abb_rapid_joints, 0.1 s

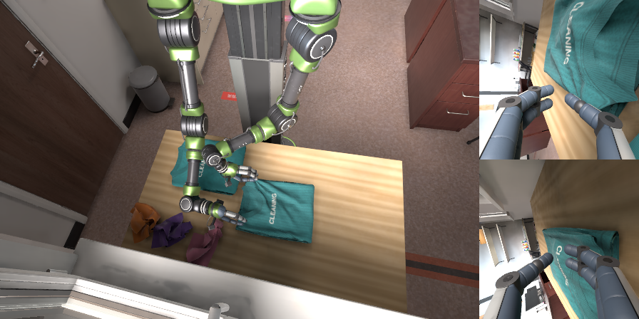R joints -5 21 46 106 -86 66, 572 48 865, 8 89 -45, -5 -45 -89, 17, tips 0 -18 145, 12 16 146, -12 16 146. L joints -49 8 86 -20 -108 144, 370 57 864, -3 89 -45, 18 -44 -88, 16, tips 0 17 145, 12 -16 147, -12 -16 146. Torso joints 665. Base. Camera 822 232 2022, -41 -20 -89, -22 97 -11
T_ROB_R: MoveAbsJ [-4.8,21.1,46.0,106.2,-86.3,65.7], vmax, fine, tool0;
T_ROB_R: g_MoveTo 16.9;
T_ROB_R: Set_thumb [0.0,-17.8,145.5];
T_ROB_R: Set_index [11.5,16.1,146.5];
T_ROB_R: Set_middle [-11.5,16.4,146.5];
T_ROB_L: MoveAbsJ [-49.5,8.3,85.6,-20.3,-107.9,143.6], vmax, fine, tool0;
T_ROB_L: g_MoveTo 16.5;
T_ROB_L: Set_thumb [0.0,17.2,145.2];
T_ROB_L: Set_index [11.5,-16.3,146.5];
T_ROB_L: Set_middle [-11.5,-16.4,146.4];
Set_torso [665.0];
Set_base [0.0,0.0,0.0];

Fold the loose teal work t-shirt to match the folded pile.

T_ROB_R: MoveAbsJ [-5.1,19.6,50.7,103.4,-83.8,68.9], vmax, fine, tool0;
T_ROB_R: g_MoveTo 23.4;
T_ROB_R: Set_thumb [0.0,-20.8,145.5];
T_ROB_R: Set_index [11.5,20.1,146.5];
T_ROB_R: Set_middle [-11.5,20.4,146.5];
T_ROB_L: MoveAbsJ [-49.1,7.3,88.4,-19.0,-107.3,143.4], vmax, fine, tool0;
T_ROB_L: g_MoveTo 23.8;
T_ROB_L: Set_thumb [0.0,21.2,145.2];
T_ROB_L: Set_index [11.5,-20.3,146.5];
T_ROB_L: Set_middle [-11.5,-20.4,146.4];
